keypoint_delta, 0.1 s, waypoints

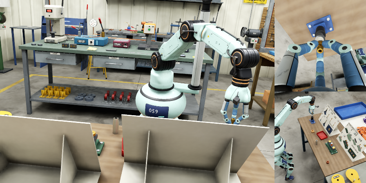R 401 399 895, 1 100 0, -58 1 82, 10, tips 0 -13 147, 12 6 146, -11 6 147. Base. Camera 561, 2 32 95, 100 -6 0

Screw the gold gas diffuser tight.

R500501499493499509505499492t500507497i492496496m508494496 B500500500
